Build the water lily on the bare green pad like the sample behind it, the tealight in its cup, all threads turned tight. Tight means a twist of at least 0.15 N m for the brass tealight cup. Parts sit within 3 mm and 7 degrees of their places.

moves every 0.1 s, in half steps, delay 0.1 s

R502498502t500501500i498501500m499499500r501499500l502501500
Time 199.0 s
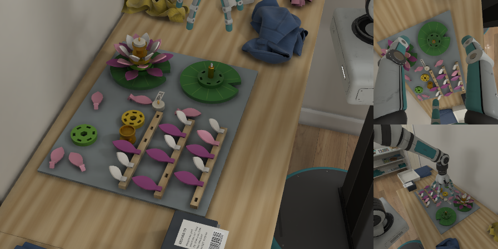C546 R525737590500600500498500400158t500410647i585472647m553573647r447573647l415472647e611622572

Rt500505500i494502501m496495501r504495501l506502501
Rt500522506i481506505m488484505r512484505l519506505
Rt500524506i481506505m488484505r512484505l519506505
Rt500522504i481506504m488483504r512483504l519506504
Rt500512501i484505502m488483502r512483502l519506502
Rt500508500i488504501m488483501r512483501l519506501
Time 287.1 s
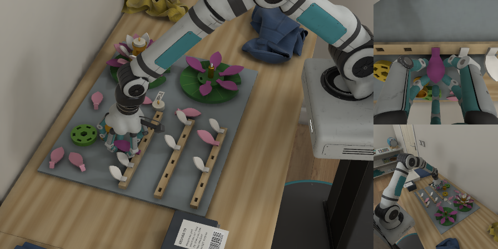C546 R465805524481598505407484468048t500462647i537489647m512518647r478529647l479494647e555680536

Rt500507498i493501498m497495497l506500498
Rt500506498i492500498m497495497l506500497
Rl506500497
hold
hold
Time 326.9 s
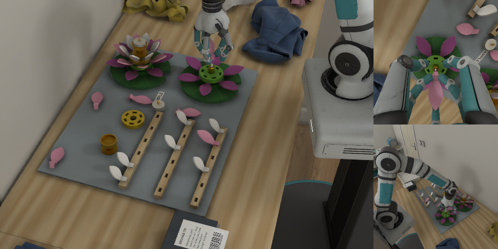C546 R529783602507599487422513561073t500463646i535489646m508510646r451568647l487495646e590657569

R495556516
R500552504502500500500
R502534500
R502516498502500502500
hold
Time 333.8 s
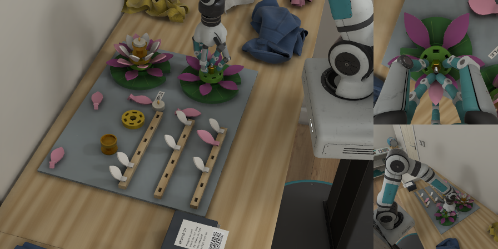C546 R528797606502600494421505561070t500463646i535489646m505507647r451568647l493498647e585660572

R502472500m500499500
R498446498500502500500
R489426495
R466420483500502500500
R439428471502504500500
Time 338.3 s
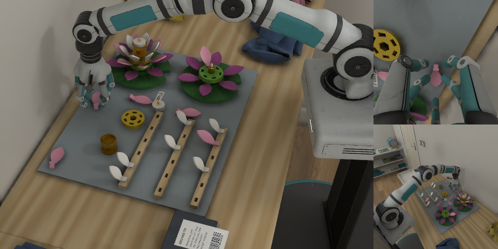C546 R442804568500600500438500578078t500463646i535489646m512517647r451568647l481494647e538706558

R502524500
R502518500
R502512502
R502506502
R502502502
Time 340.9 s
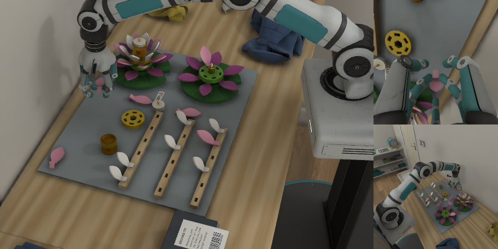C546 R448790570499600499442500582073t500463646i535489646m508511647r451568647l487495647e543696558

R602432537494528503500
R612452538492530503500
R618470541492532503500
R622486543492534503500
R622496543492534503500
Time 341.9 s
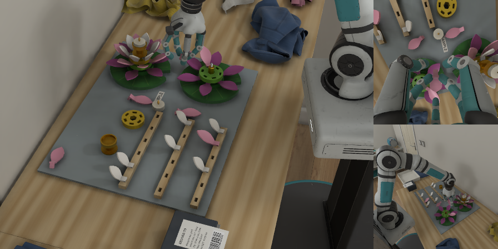C546 R510777591488598487498512599073t500463646i535489646m508511647r451568647l487495646e590656563

R583536529494522499500
R552540517496514498500
R523532508
R506518503
hold
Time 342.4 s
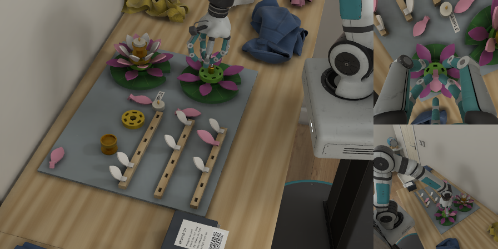C546 R526785596486598485512517598073t500463646i535489646m508511647r451568647l487495646e597654564

R502500500500500500500
hold
hold
R500504500
R502514500
R502520500
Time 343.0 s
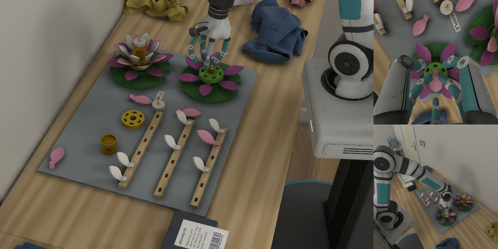C546 R526786596486598485512517598073t500463646i535489646m508511647r451568647l487495646e596655565

R502522500
R502520500
R500516500
R500512500
R502506500
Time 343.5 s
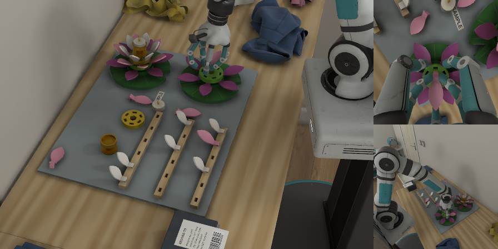C546 R526792596486598485512517598073t500463646i535489646m508511647r451568647l487495646e592656567

R502502500
hold
R502490500
R502478502
R509460509502500500500
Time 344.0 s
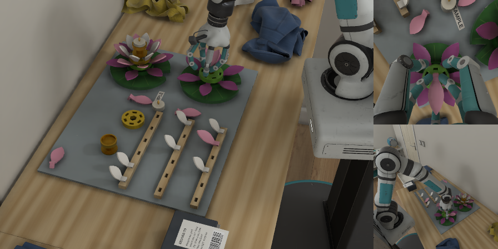C546 R526791596486598485512517598073t500463646i535489646m508511647r451568647l487495646e594656567

R520444518506502497500
R531456529509502493500
R540486539511502491500
R531524533509502493500
R516554517
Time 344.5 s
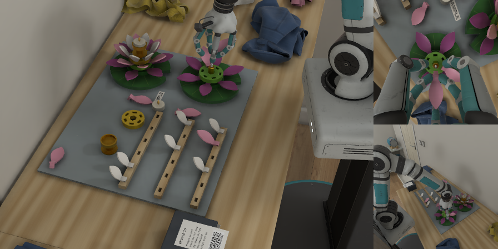C546 R533783604490599492514509599073t500463646i535489646m508511647r451568647l487495646e599653564

R507556505502500498500
R502540502
R502520500
R502506498
hold
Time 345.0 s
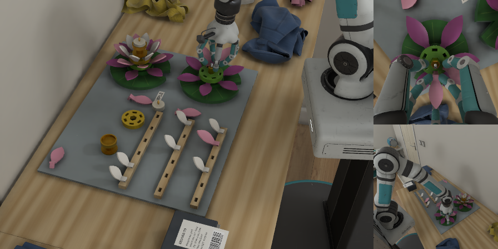C546 R534794605492599493515508599073t500463646i535489646m508511647r451568647l487495646e594656568

hold
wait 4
R500500500
hold
hold
R504500502500498500500
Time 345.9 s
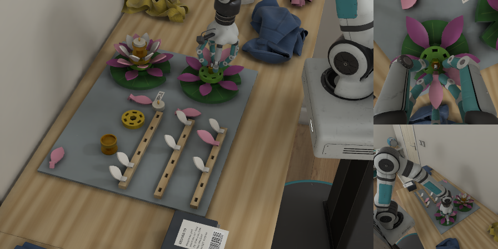C546 R534794605492599494515508599073t500463646i535489646m508511647r451568647l487495646e594656569

R504500504500496500500
R504502504
R504504504
R506506503
R504506502
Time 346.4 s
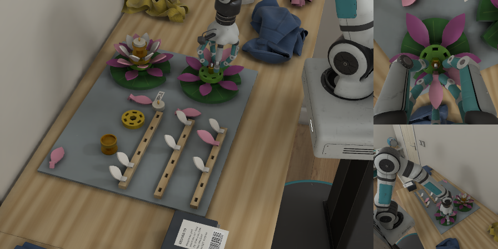C546 R535795605492599493513508599073t500463646i535489646m508511647r451568647l487495646e593656569

R502506502
R502504500
hold
hold
hold
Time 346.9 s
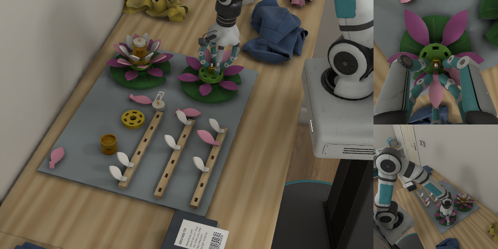C546 R535797606492599493513508599073t500463646i535489646m508511647r451568647l487495646e593657570

R500500500
R500502498
R498502498
R500502498
R500500498
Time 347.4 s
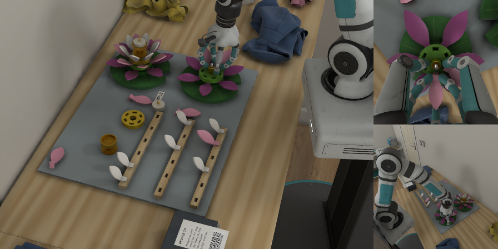C546 R535797605492599493513508599073t500463646i535489646m508511647r451568647l487495646e592657570

hold
hold
hold
Rm504506500l493498500
Rm505507500l492497500
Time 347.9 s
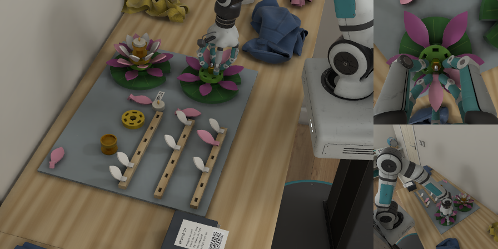C546 R534797605492599493513508599073t500463646i535489646m508511647r451568647l487496646e592657570

Rl492497500
Rm502503500l497499500
Rm499499500l501501500
Rl503501500
Rm498498500
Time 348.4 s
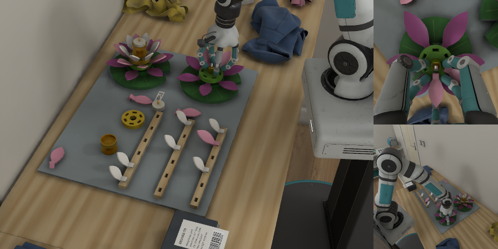C546 R534797605492599493513508599078t500463646i535489646m512517646r451568647l480493646e592657570

hold
hold
R502486500
R502470500
R498444498500498500500
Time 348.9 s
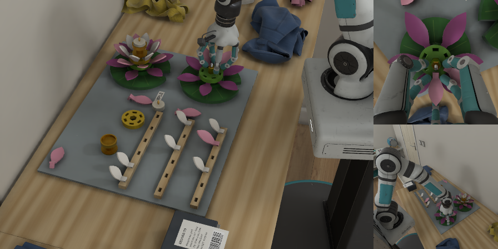C546 R535795605492599493513508599076t500463646i535489646m511515646r451568647l483494646e593657570

R488424497500496500500
R463412489502490500500
R436410480504484498500
R407424470504478498500
R386446464504474498500
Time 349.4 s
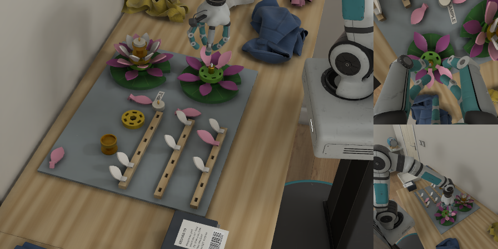C546 R521772601493600495501505600076t500463646i535489646m510515646r451568647l483494646e598653562

R380472463504472498500
R378490463504470498500
R380496463504470498500
R380498463504472498500
R382498465504472498500
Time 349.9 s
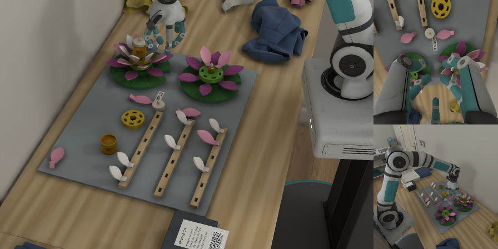C546 R490769592498600498477502597076t500463646i535489646m510515646r451568647l483494646e581660563

R388500466504474500500
R411500472502478500500
R438498480502484500500
R469496491
R492496499500498502500
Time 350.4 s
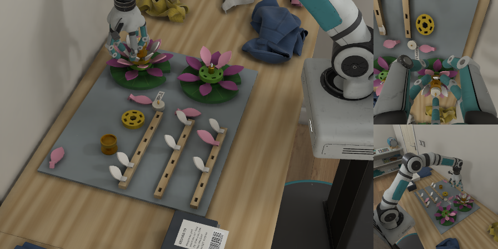C546 R466769584500600501458500591076t500463646i535489646m510515646r451568647l483494646e560674562

hold
hold
hold
hold
B501506500
B504517500
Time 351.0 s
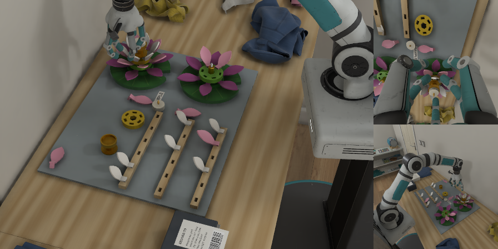C546 R465769584500600500457500590076t500463646i535489646m510515646r451568647l483494646e560674562

B507530500
B509541500
B511549500
R502498498 B513556500
B514560501
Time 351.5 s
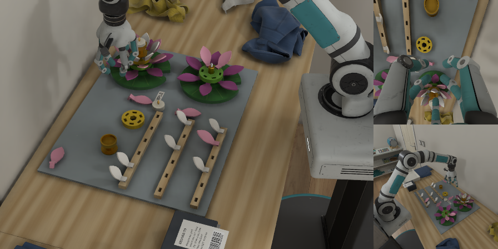C546 R460769561500600500457500590076t500463646i535489646m510515646r451568647l483494646e554674539

B514562501
B514561500
B513557500
B512551500
B510544500
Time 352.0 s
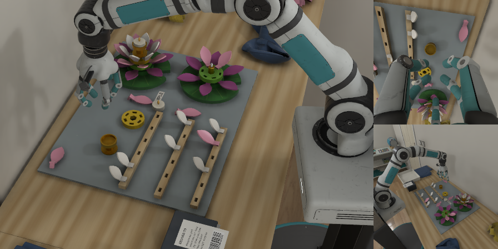C546 R452769530500600501457499590076t500463646i535489646m510515646r451568647l483494646e548674512

B508534500
B505523500
B502511500
hold
hold
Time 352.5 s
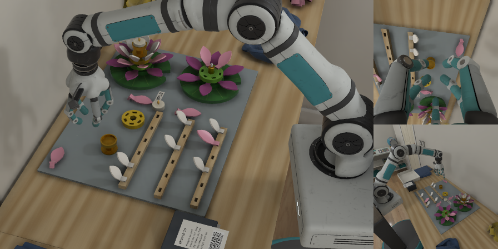C546 R449769517500600501457499590076t500463646i535489646m510515646r451568647l483494646e544674496

hold
hold
hold
hold
hold
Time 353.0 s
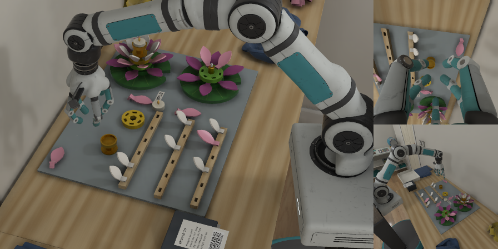C546 R449769517500600501457499590076t500463646i535489646m510515646r451568647l483494646e544674496

R486504495
R465514489
R436538482
R411556474
R411568474
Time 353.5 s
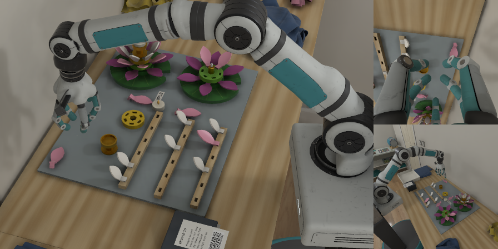C546 R435777513500600500457500590076t500463646i535489646m510515646r451568647l483494646e532687495

R424570477
R438570482
R457574488
R475572492
R492554497
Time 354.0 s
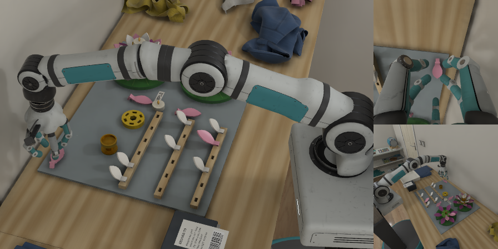C546 R420795509501600501457500590076t500463646i535489646m510515646r451568647l483494646e520710495

R500532500
hold
R502502502
R502498502
hold
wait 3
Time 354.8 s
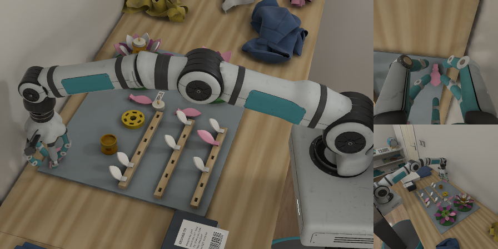C546 R420801509500600501457499590076t500463646i535489646m510515646r451568647l483494646e519716495

R504496502
hold
hold
hold
Rm501502500l498500500
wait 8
R502510500
